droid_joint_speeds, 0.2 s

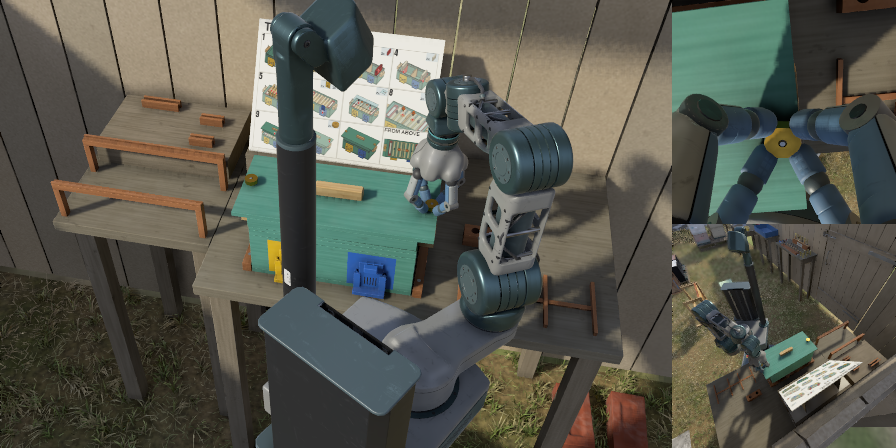R joints 13 -71 -8 121 -1 67 169, 369 197 190, 0 0 -100, -35 -94 0, 21, tips 0 -21 156, 19 0 155, 0 19 156, -21 0 156. Torso joints 575. Base. Camera -606 -364 1223, 54 46 -70, 66 -75 2

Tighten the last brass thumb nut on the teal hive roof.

[0.00, 0.00, 0.00, 0.00, 0.00, 0.00, 0.00, 0.96, 0.000, 0.000, 0.000, 0.000, 0.000, 0.000, 0.000, 0.000, 0.000, 0.000, 0.000, 0.000, 0.000, 0.000, 0.000, 0.00]
